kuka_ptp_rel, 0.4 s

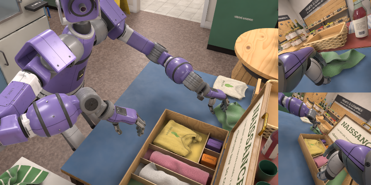R joints 71 83 -43 142 70 -54 26, 398 -191 990, 8 7 -99, 81 57 11, 52, tips 15 13 124, 21 80 125, 4 81 126, -13 81 122. L joints 72 30 -50 83 5 -76 81, 663 219 840, 25 0 -97, -78 -60 -20, 34, tips 15 -22 124, 21 -71 125, 4 -71 125, -12 -72 122. Torso joints 416. Base. Camera 694 -704 1699, -33 67 -66, 89 45 0

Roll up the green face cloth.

R: PTP_REL {A1 0.15, A2 0.03, A3 0.12, A4 0.04, A5 0.18, A6 -0.11, A7 -0.01}
L: PTP_REL {A1 0.66, A2 -0.34, A3 -1.02, A4 -3.30, A5 2.57, A6 2.14, A7 0.09}
